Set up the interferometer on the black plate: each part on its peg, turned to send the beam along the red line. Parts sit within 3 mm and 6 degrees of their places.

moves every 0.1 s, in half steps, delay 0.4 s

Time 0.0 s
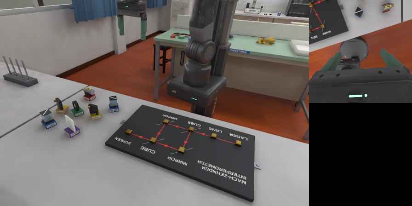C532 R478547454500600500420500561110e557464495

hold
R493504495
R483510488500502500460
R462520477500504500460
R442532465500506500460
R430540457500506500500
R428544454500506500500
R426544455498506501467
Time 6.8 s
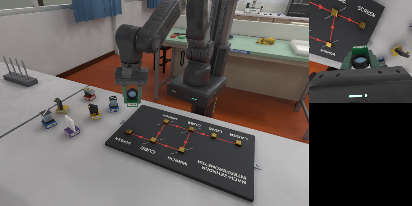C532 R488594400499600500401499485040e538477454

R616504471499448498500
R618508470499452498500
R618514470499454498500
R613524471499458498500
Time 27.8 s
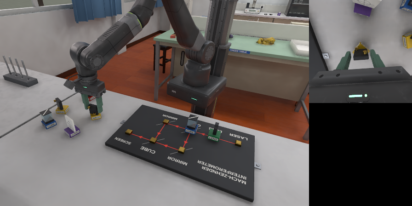C532 R440612412500600500407500537054e504497447

hold
hold
hold
hold
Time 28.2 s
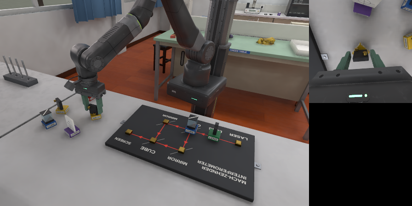C532 R440613412500600500407500536054e504497447

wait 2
R506484498
R513466494
R536450481498494501500
R560444466498488501500
R581454456500486500500
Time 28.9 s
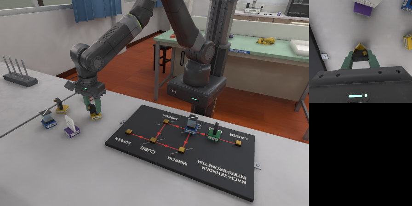C532 R440613412501600500407500536038e504496448

R587468451500482500500
R590478449500478500500
R591484450500478500500
R591490450500476500500
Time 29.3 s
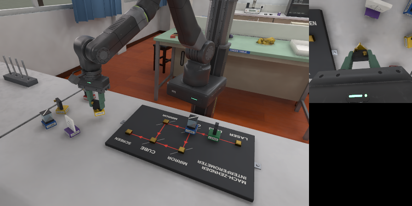C532 R450602406500600500405500531038e515489448

R591494450502474499500
R590494449500474500500
R590496449499474498500
R591498450499476498500
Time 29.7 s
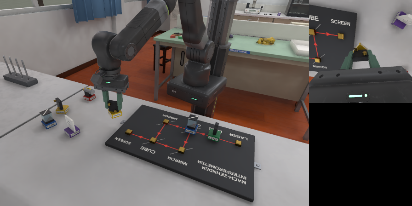C532 R469598395499600500401499515038e526485446

R590500449500476500500
R590502449500476500500
R588504450499476498500
R590506451499478498500
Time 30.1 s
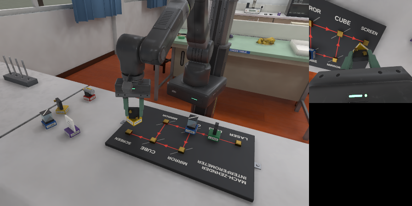C532 R489598383500600500400500495038e537484442

R590508451500480500500
R579514455500484500500
R564518465499488498500
R539516481499494498500
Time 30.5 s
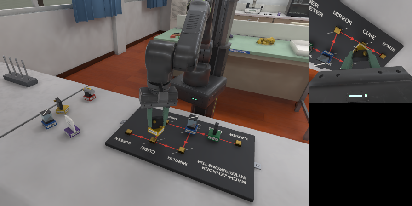C532 R509599371500600500403500476038e546485436

R515512493
R503506500
hold
R500496503500498500500
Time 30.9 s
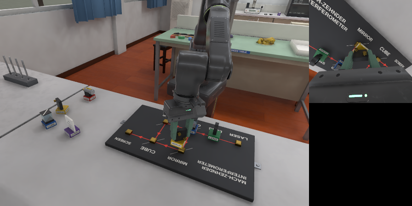C532 R526603362500600500406500466038e552488431

hold
R498498501
hold
hold
